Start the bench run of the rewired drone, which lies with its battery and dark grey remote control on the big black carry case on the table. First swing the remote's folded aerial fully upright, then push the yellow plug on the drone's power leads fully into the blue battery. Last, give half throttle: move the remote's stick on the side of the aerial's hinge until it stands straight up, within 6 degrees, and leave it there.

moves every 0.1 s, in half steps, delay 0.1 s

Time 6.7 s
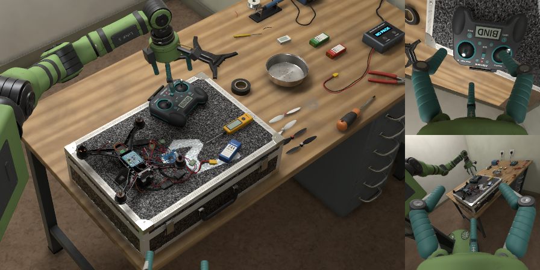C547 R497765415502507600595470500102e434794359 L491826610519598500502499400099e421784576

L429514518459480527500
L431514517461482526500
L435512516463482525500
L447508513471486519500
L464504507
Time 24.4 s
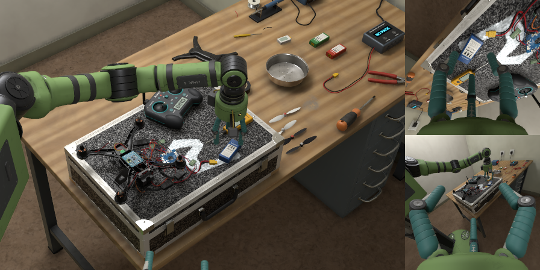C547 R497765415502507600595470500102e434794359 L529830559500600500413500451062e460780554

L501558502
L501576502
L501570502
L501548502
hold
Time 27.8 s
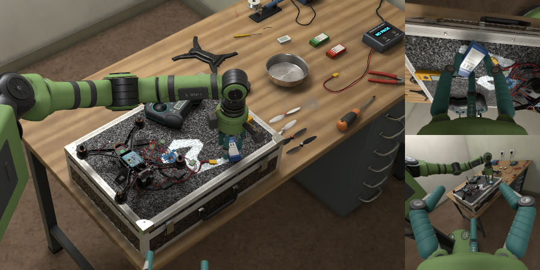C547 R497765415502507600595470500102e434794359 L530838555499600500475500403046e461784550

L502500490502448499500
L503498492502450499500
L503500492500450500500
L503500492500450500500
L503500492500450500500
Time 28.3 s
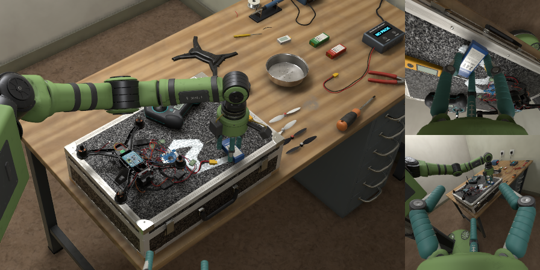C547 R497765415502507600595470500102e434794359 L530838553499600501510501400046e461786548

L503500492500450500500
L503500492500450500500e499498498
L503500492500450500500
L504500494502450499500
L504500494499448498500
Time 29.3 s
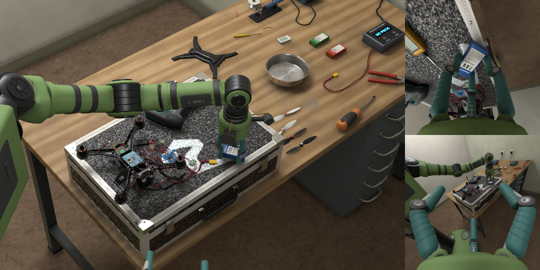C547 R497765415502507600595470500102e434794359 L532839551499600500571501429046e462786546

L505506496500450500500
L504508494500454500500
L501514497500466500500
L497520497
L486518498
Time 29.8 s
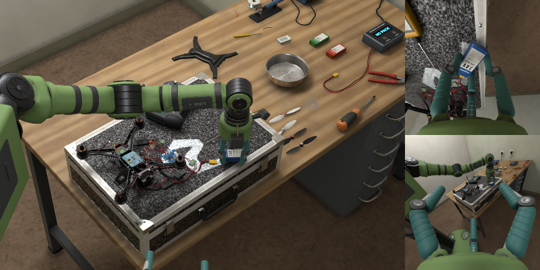C547 R497765415502507600595470500102e434794359 L532840550499600500589501455046e463786545

L479512496
L479504498
hold
hold
hold
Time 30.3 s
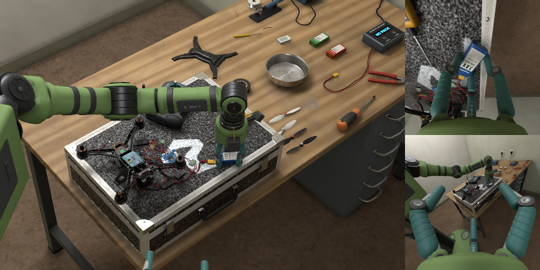C547 R497765415502507600595470500102e434794359 L529843549500600500591500458046e460789547

hold
L500502500500500500511
hold
hold
hold
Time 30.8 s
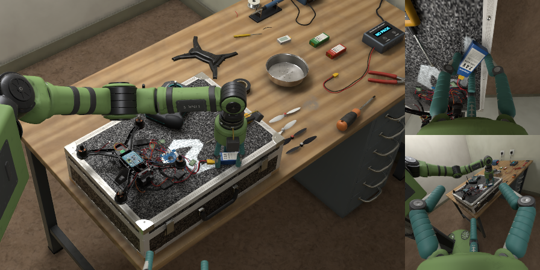C547 R497765415502507600595470500102e434794359 L529843549500600500591500458057e460789547

hold
L500496500
L500490500
L500466500
L497444499500502500500e503476521
L487446499498514505500
L471462499495528513497
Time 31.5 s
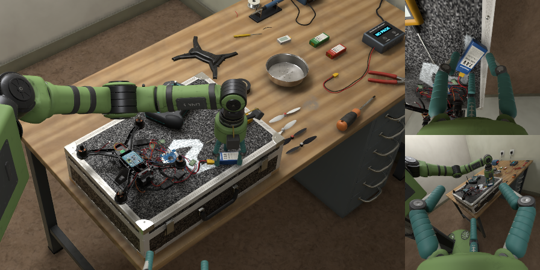C547 R497765415502507600595470500102e434794359 L529839549500600500591500458057e460788548

L459484501493540518500
L454492500491544519497
L452496501491546519500
L451496502492546521500e492484521
L451494502492548521500e493478523
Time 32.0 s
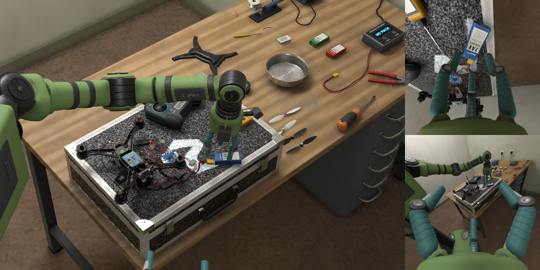C547 R497765415502507600595470500102e434794359 L522834549490599498578507438053e459785552

L454494500493544518500e495476524
L466496502493532514500
hold
hold
hold
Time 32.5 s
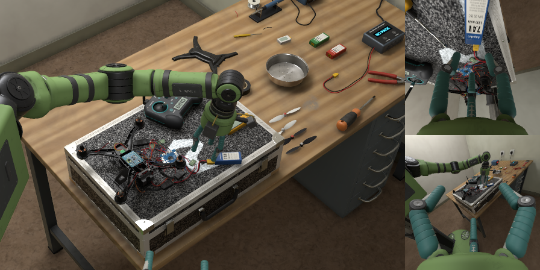C547 R497765415502507600595470500102e434794359 L515833550478598498558511420053e457782555

hold
L500520496501512502468
L501538493500524500500
L503552492500524500500
L502550495
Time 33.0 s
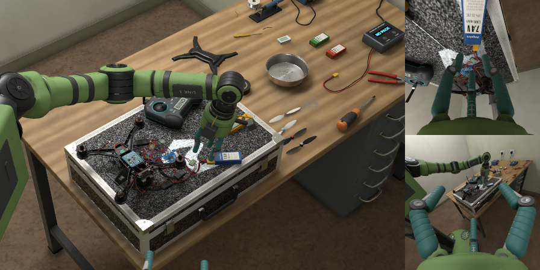C547 R497765415502507600595470500102e434794359 L514835549477597499554511417030e458782555

L501536497
hold
L500508500
L500502500500500500479
hold
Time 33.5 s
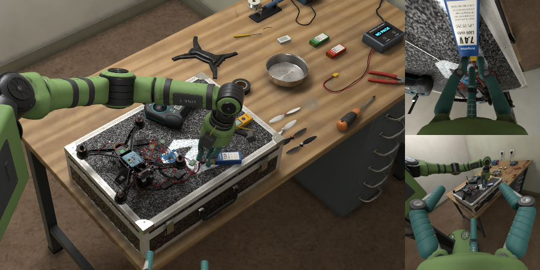C547 R497765415502507600595470500102e434794359 L515842549477597500548511413021e458784553

hold
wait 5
L498498501
L496498502501498502500
L493496505500490509500
L495496509501480517500
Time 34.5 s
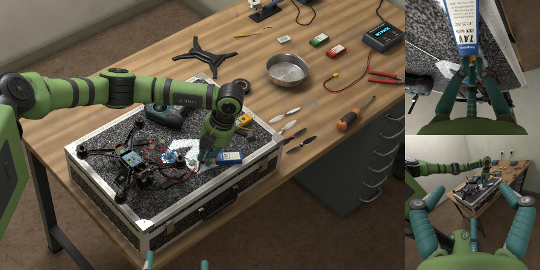C547 R497765415502507600595470500102e434794359 L514842549477597500548511413015e458784553

L497496508500480515500
hold
hold
hold
hold
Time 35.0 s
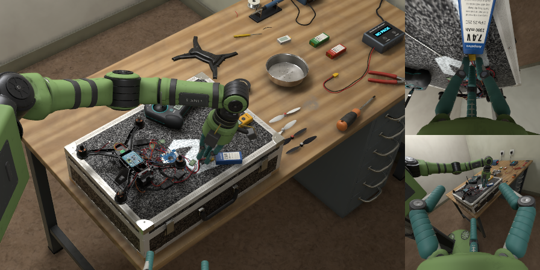C547 R497765415502507600595470500102e434794359 L514841550470595498556516418015e461783550

hold
L502502499502510495500
L502504499506522489500
L500504500511530484500
L500504500510532483500
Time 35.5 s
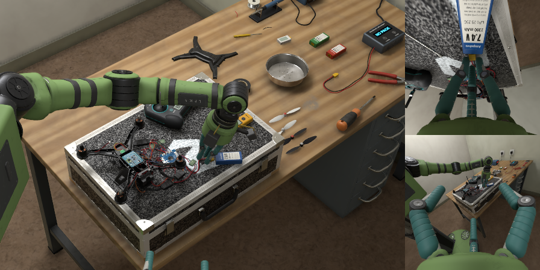C547 R497765415502507600595470500102e434794359 L514842550472596500553515416015e460783551

L501502502508524488500
L504502500
L507500501
L506498499
L506496499
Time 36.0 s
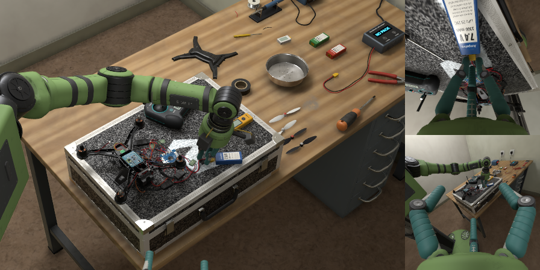C547 R497765415502507600595470500102e434794359 L514842550480598508541516410015e457784555

L504494500
L504494500
L504494500
hold
L503500501
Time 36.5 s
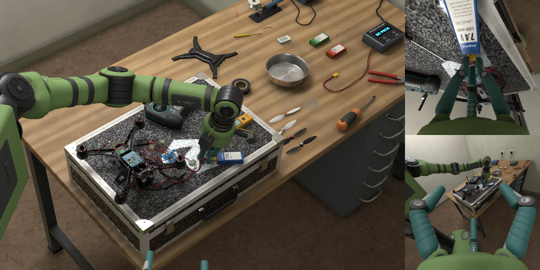C547 R497765415502507600595470500102e434794359 L515841550480598508541516410015e457784554

hold
hold
hold
L500500500500500500510
L500500500500500500507
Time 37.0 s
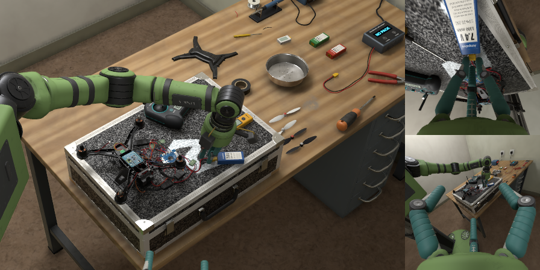C547 R497765415502507600595470500102e434794359 L516841550480598508541516410015e458784554

hold
hold
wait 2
L500496500
L500474500
L502452499499502498511
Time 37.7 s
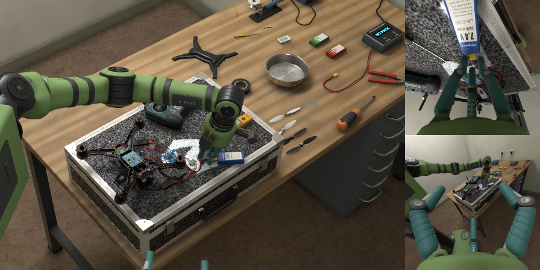C547 R497765415502507600595470500102e434794359 L516841550480598508541516410022e458784554

L507450495498510490500
L514466492496520482522
L515486489495528478500
L519498489493532475512
L520500487493532475500
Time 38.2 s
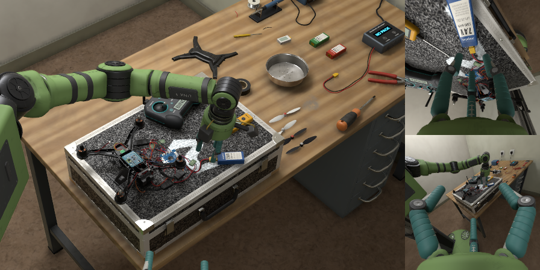C547 R497765415502507600595470500102e434794359 L517834549487599508535512407044e456782557

L522500486492532473512
L520500487492532473500
L519500487492532473500
L514500492494524481500
hold
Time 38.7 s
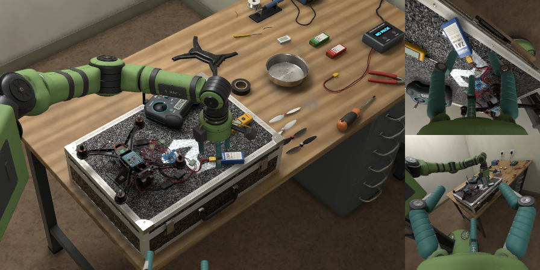C547 R497765415502507600595470500102e434794359 L521834547506600504515503401066e450782563

hold
hold
hold
hold
L500516500502498495500
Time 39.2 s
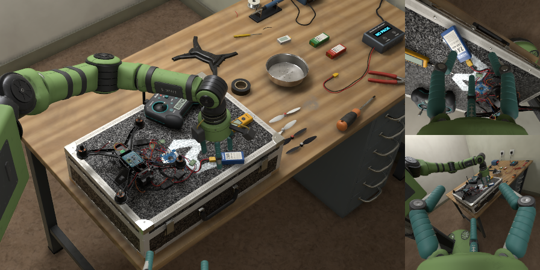C547 R497765415502507600595470500102e434794359 L522834546511599501509500400066e448782564

L502530499502496490500
L502540499501496488500
L502540499500498491497
L503532501
L503526501499500498497
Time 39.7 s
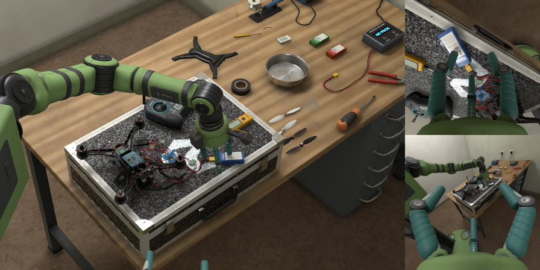C547 R497765415502507600595470500102e434794359 L522840546516599502510500401063e446783565

L503520503
L503520501500500500497
L503524501499500503500
L503526501498500505496
L503528501497500508500
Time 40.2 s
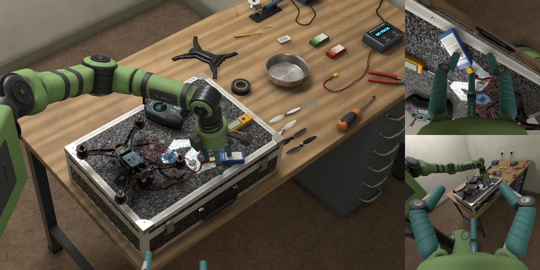C547 R496765415502507600595470500102e434794359 L523841546519598503511501401058e446784564

L503530501498500510494
L503530503497500512500
L503532503498502514495
L506532504
L506532504497502512500
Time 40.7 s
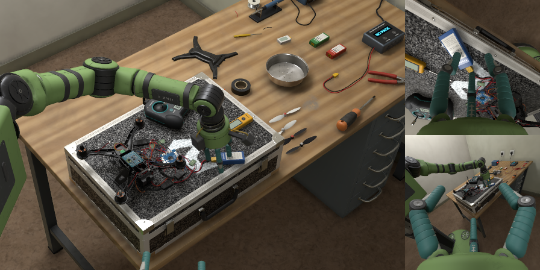C547 R496765415502507600595469500102e434794360 L524841547516599503511502401052e448784563

L504532505496500511500
hold
L501532502497500508507
L501532502496500506500
hold
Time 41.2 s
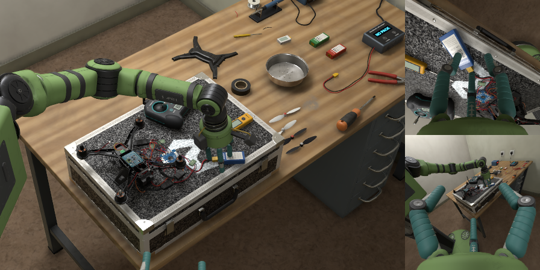C547 R496765415502507600595470500102e434794359 L524841547514599503511502401051e449784562

hold
hold
hold
L501514502496500506510
L501496502496500506506
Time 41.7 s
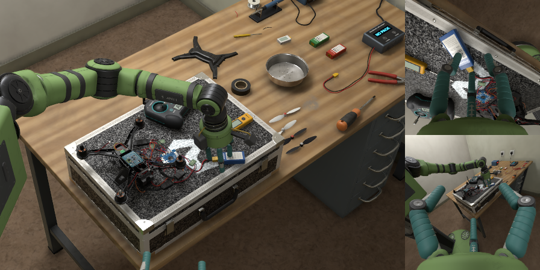C547 R496765415502507600595469500102e434794359 L524841547514599503511502401051e449784562

L501486502
L500472500
L497438499
L497410499
L499418498
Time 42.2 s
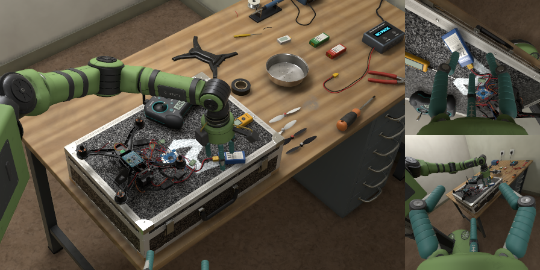C547 R497765416502507600595470500102e434794359 L524836547511599502511501401058e450783562

L500448500
hold
hold
hold
hold
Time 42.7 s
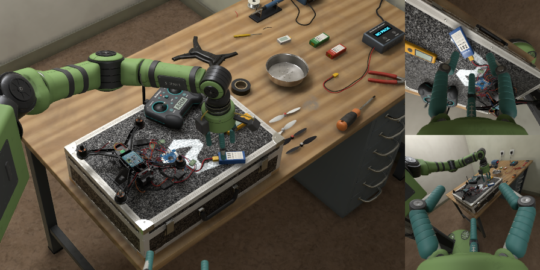C547 R497765416502507600595470500102e434794359 L524827547511599502511500401058e451779563

L466482493495504502495
L431466487491508504489e452486541
L398452481485510506500
L380450481484512507494
L373456479484512507500
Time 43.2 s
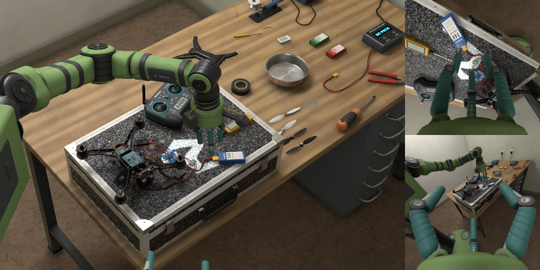C547 R497765415502507600595470500102e434794360 L515822545510599496507496400044e445778568

L372466478482512508494
L371478474482514508500
L368488473480514509495
L365498472480514509500
L365506472480512509495
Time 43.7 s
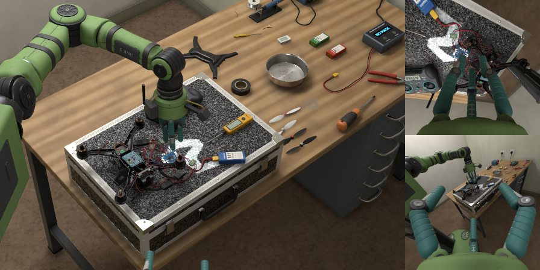C547 R497765416502507600595470500102e434794360 L490817542505599485499485401030e427759581

L368516473480512509500
L377524478482510508500
L408520486
L447512493491504504500
hold
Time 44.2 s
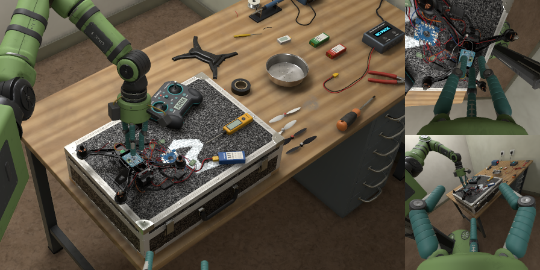C547 R497765415502507600595470500102e434794360 L467820537498597474493474404025e415730580

hold
hold
hold
L500516500
L501530502
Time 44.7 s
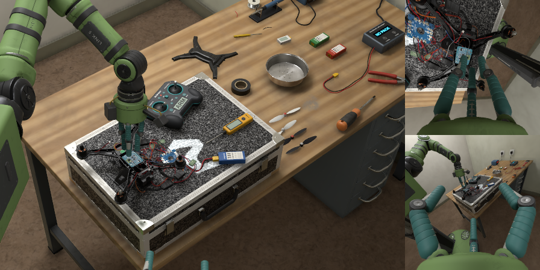C547 R497765415502507600595470500102e434794359 L465820537497596472492472404025e414728580

L503544501
L503546503
L503540501
L500530500
L500524500
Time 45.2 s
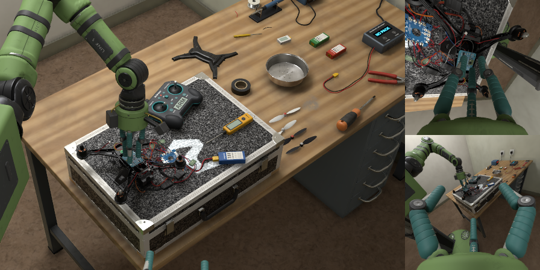C547 R497765416502507600595470500102e434794359 L466828537497596472492472404025e417733581

L500520500
hold
hold
hold
hold
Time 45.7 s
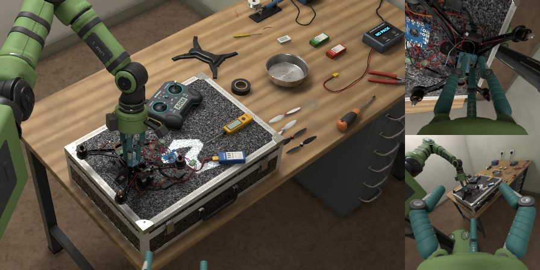C547 R497765415502507600595470500102e434794359 L466830537498596473492473404025e418735581

L512510508
L525508513
L537510521
L543508523
L544510525
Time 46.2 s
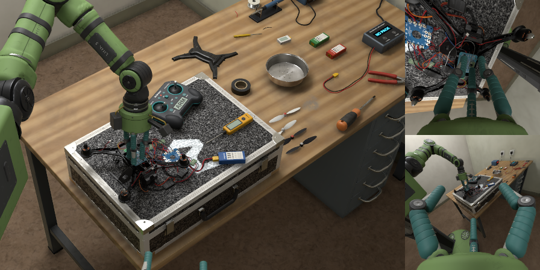C547 R497765415502507600595470500102e434794359 L469830539497596473492472404025e418737582

L543510523
L532510519
hold
hold
hold
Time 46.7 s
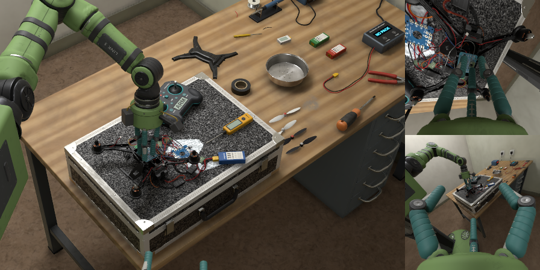C547 R497765415502507600595470500102e434794359 L475830542497596473492472404025e420742582

hold
L506510504
L508508503
L509498505
L508484503
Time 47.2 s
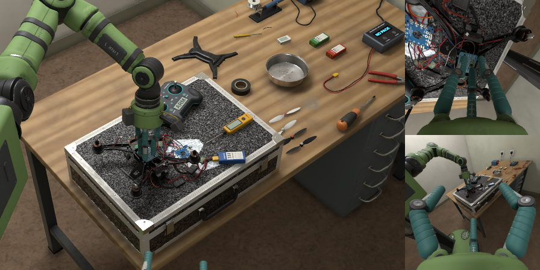C547 R497765415502507600595470500102e434794359 L475830542497596473492473404025e420742582

L510460502
L514436502502496499504
L528436503505484502500
L546450506508468503508
L565470509509458505500
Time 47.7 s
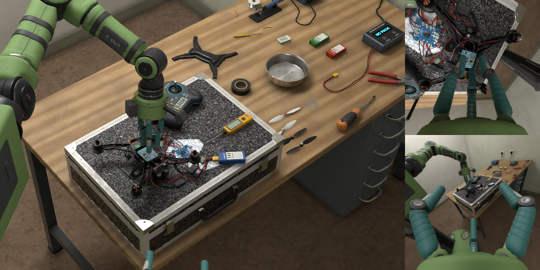C547 R497765415502507600595470500102e434794359 L478821543498597474496474404031e419740582

L575482513510452507504
L580486513510450507500
L579484511510450507504e550626485
L579484511511450506500
L579486511511450506504
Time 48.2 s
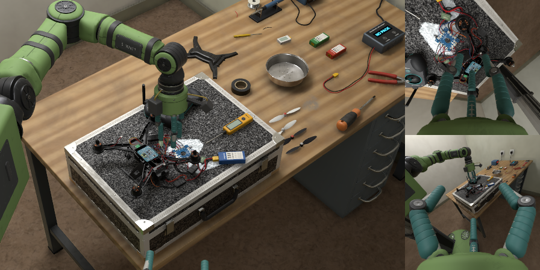C547 R497765416502507600595470500102e434794359 L493817545501598480528480406041e426756582

L579492511511450506500
L579498511511450506504
L579504511511452506500
L579510511511452506504
L577520512513452505500
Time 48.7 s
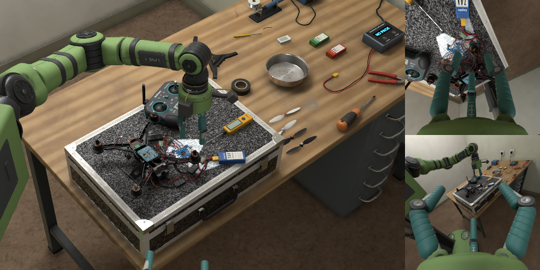C547 R497765415502507600595470500102e434794359 L508816547502599487558488419053e439773573

L577532512513450505504
L577548512513450505500
L580562513511450504503
L580574513511452504500
L577576512511454504500
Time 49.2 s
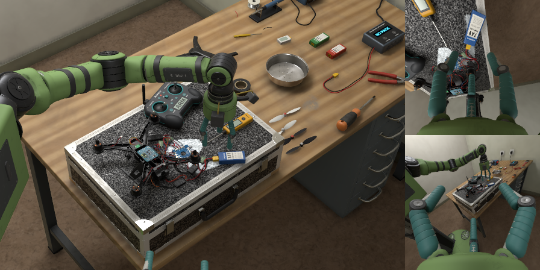C547 R497765415502507600595470500102e434794359 L523824549501600495582497442061e453778562

L554560509510466502500
hold
L512514503
hold
hold
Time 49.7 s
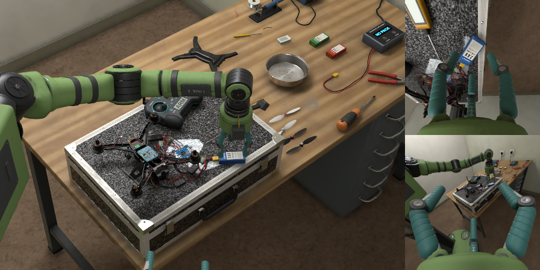C547 R497765415502507600595470500102e434794359 L532833550499600500591501458061e462779551

L501502502500500500500
hold
hold
hold
L499518498
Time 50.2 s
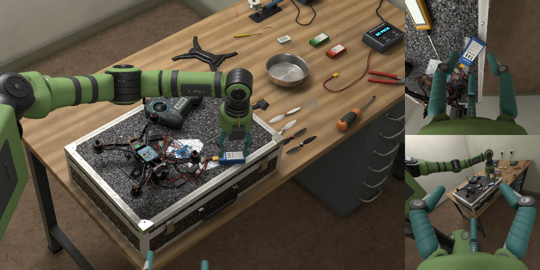C547 R497765415502507600595470500102e434794360 L532833550499600500591501458061e462779551

L498536496
L498554496
L499556498
L500542500
hold
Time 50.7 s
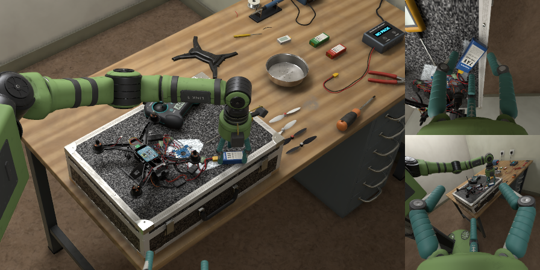C547 R497765415502507600595470500102e434794360 L532840550499600500591501458061e462781550

hold
L500502500500500500478
hold
L500500500
hold
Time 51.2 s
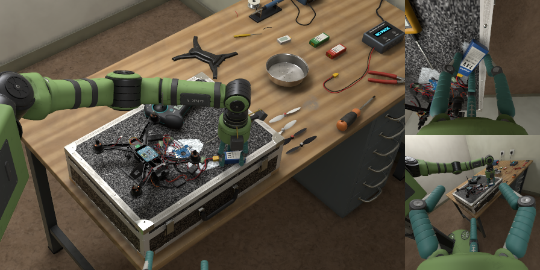C547 R497765415502507600595470500102e434794360 L532842550499600500591501458046e462782549

hold
hold
hold
hold
hold
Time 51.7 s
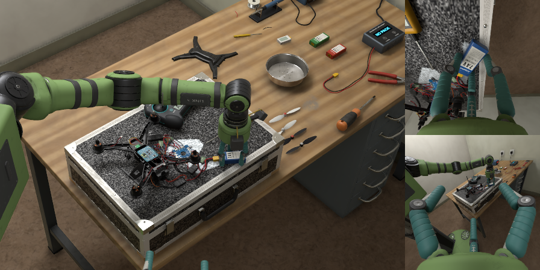C547 R497765415502507600595470500102e434794360 L532842550499600500591501458046e462782549

hold
hold
hold
hold
hold
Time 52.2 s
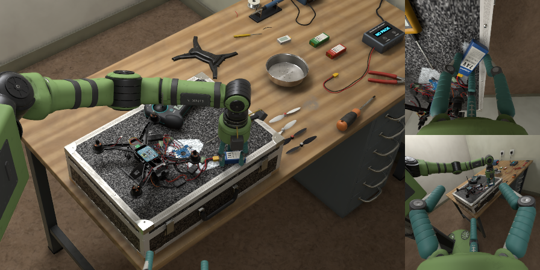C547 R497765415502507600595470500102e434794360 L532842550499600500591501458046e462782549

hold
hold
hold
hold
hold
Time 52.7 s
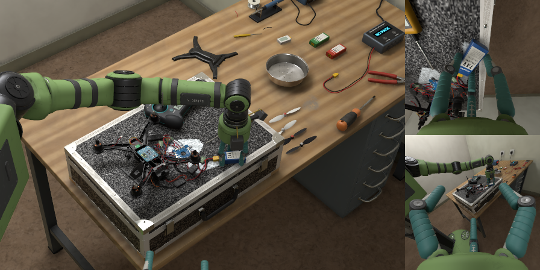C547 R497765415502507600595470500102e434794360 L532842550499600500591501458046e462782549

hold
hold
hold
hold
hold
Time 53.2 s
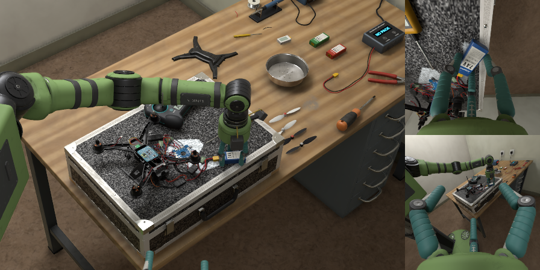C547 R497765415502507600595470500102e434794360 L532842550499600500591501458046e462782549

hold
hold
hold
hold
hold
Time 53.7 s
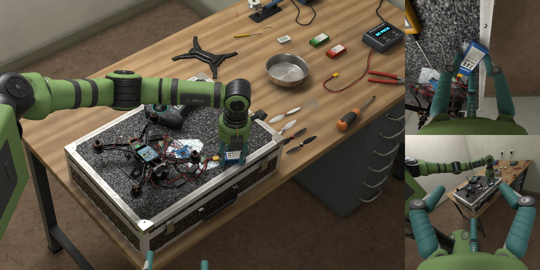C547 R497765415502507600595470500102e434794360 L532842550499600500591501458046e462782549

hold
hold
hold
hold
hold
